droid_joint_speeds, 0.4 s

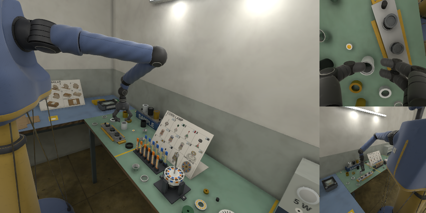R joints 65 86 -101 119 -58 -18 18, 431 -572 92, 0 0 -100, -18 98 0, 34, tips 0 -29 158, 15 28 160, -15 28 160. Torso joints 888. Base. Camera -833 -720 730, 93 -12 -36, -9 -99 10

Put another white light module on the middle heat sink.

[-0.13, 0.12, -0.01, -0.28, 0.22, 0.15, -0.54, 0.78, 0.000, 0.000, 0.000, 0.000, 0.000, 0.000, 0.000, 0.000, 0.000, 0.000, 0.000, 0.000, 0.000]
